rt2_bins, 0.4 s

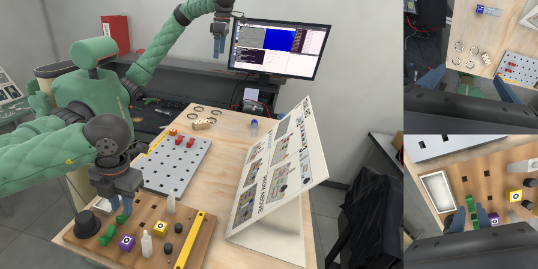R 556 -557 1139, 0 0 -100, 100 -5 0, 26. L 633 110 1401, 0 0 -100, 0 -100 0, 110. Base. Camera 817 -861 1581, -20 83 -52, 96 27 6

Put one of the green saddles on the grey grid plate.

0 129 129 128 128 128 128 195 128 128 128 128 128 128 0 128 128 128
